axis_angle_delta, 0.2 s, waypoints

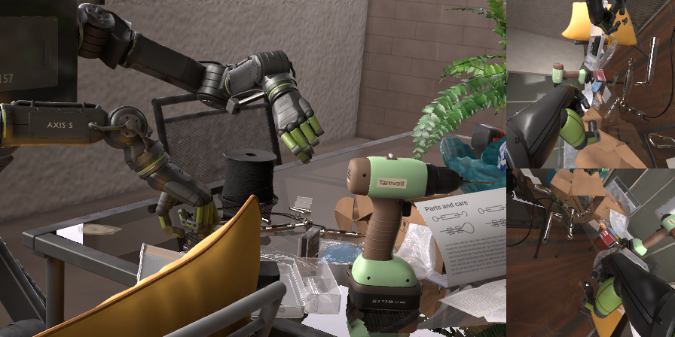R 551 -24 14, 4 3 -100, 80 60 5, 5, tips 18 33 107, 18 61 108, 6 43 74, -10 40 66, -21 39 59. L 610 249 119, 56 24 -80, -47 88 -6, 13, tips 17 -27 106, 17 -67 107, 7 -43 74, -10 -40 66, -21 -40 59. Camera 1435 -1062 481, -57 78 -24, 80 60 7

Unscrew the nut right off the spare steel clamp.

right position: 0.1 -0.1 0.1; rotation: 0.00 -0.01 -1.00 22.7; thumb: 0.0 0.0 0.0; index: 0.0 -0.1 0.0; middle: 0.0 0.0 0.0; ring: 0.0 0.0 0.0; little: 0.0 0.0 0.0
left position: 0.0 0.0 0.0; rotation: -0.54 0.84 -0.08 0.4; gripper: 1.4; thumb: 0.1 0.1 0.0; index: 0.0 -0.1 0.0; middle: 0.0 0.0 -0.1; ring: 0.0 -0.1 -0.1; little: 0.0 0.0 -0.1
